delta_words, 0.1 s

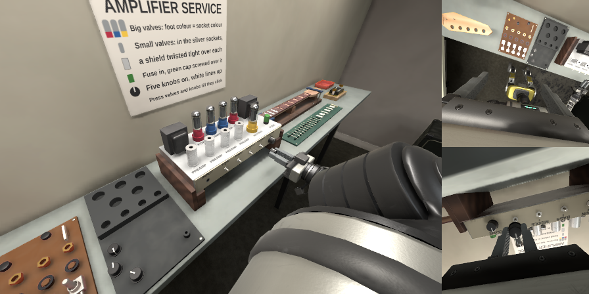R 202 408 487, -68 0 74, -74 0 -68, 24. L -351 -82 22, 0 100 0, 67 0 74, 110. Base. Head -48 38. Camera 496, 0 61 79, 100 0 0

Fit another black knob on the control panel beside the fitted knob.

R left 3 away 2 tipaway 0 close 24 B500500500
